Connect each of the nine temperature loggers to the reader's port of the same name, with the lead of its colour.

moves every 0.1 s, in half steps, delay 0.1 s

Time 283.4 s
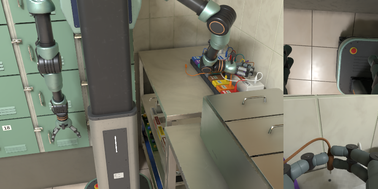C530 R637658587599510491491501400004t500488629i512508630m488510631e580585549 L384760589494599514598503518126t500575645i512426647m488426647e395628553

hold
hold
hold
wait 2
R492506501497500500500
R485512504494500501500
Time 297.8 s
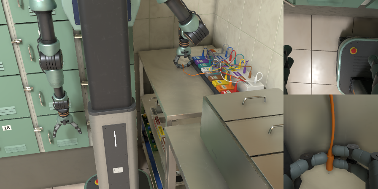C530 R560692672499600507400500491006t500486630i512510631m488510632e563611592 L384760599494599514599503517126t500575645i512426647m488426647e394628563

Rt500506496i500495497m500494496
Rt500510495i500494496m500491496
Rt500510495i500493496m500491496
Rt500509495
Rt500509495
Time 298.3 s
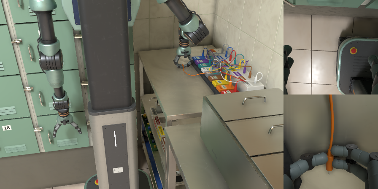C530 R560692672499600506400500491004t500487629i512508631m488508631e563611592 L384760599494599514599503517126t500575645i512426647m488426647e394628563

Ri500493496
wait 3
R500492497
R500484497
R501476496
R500470493500496497500
R500462493495476486500
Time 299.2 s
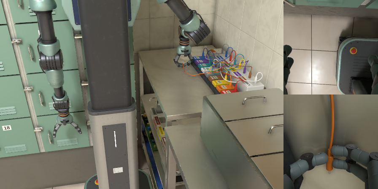C530 R560688672499600507400500491004t500487629i512508631m488508631e566608591 L384760599494599514599503517126t500575645i512426647m488426647e394628563

R500452493489452474500
R500428493485434464500
R503406492479428457500
R510386493476432455500
R522382497476440455500
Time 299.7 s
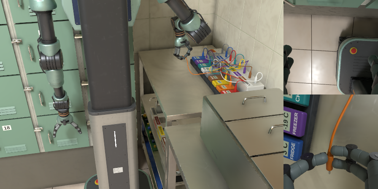C530 R562673670523597501418520447004t500487629i512508631m488508631e565609592 L384760599494599514599503517126t500575645i512426647m488426647e394628563

R551392505477446453500
R578412515481454451500
R597438524484462451500
R611458532484466451500
R614478537485466449500
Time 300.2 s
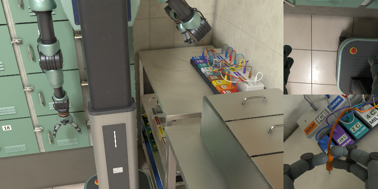C530 R578647674562578503464532413004t500487629i512508631m488508631e567607596 L384760599494599514599503517126t500575645i512426647m488426647e394628563

R618492540485466447500
R611506535484464444500
R602518530484462441500
R585532523482460440500
R563540516482460444500
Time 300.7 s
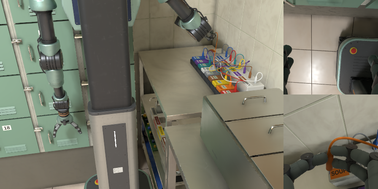C530 R610645684589541519509525403004t500487629i512508631m488508631e566608595 L384760599494599514599503517126t500575645i512426647m488426647e394628563

R537542507480462453500
R519540501483468463500
R507538498490482480500
R500532497496494495500
R498518499
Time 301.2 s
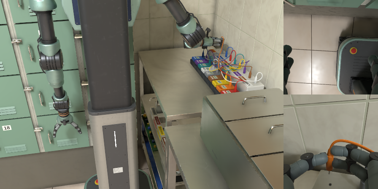C530 R620655688591511541541500409004t500487629i512508631m488508631e559614593 L384760599494599514599503517126t500575645i512426647m488426647e394628563

R498506499
hold
hold
R494502495492500497500
R489510494486500495500
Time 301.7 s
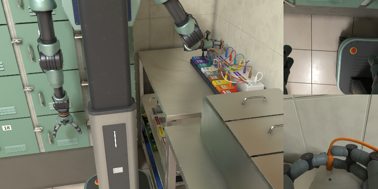C530 R620658688590511541542500409004t500487629i512508631m488508631e557615594 L384760599494599514599503517126t500575645i512426647m488426647e394628563

R492512497
R500508500
R502506501
R500508500
R500510497
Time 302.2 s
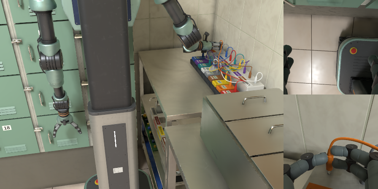C530 R619661688591511541542493409004t500487629i512508631m488508631e555616595 L384760599494599514599503517126t500575645i512426647m488426647e394628563

R498510496
R498508496
hold
hold
R495512496t500511493i500491495m500490494
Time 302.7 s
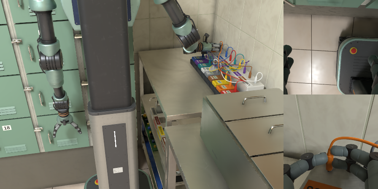C530 R619663688591512541542493409004t500487630i512508631m488508631e554616596 L384760599494599514599503517126t500575645i512426647m488426647e394628563

R494522495t500516490i500488493m500486492
R492530494t500516489i500487492m500486491
R493534492t500517489
R493530492m500485491
R494526491
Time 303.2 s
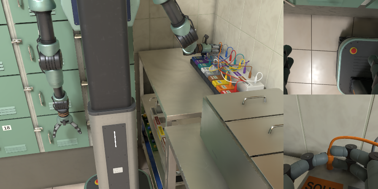C530 R619665688591511541542494409003t500488630i512507630m488509631e552617598 L383760599494599514599503517126t500575645i512426647m488426647e394628563

R498514493
R499502494498502499500
R499498494
R501496496
hold
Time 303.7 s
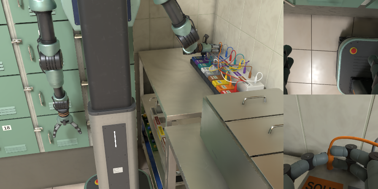C530 R619665688590513541542493409003t500488630i512507630m488509632e553617597 L384760599494599514599503517126t500575645i512426647m488426647e394628563

hold
R499500494
Rt500511492i500493495m500491493
Rt500501497i500503498m500502497
Rt500493500i500510500m500509499
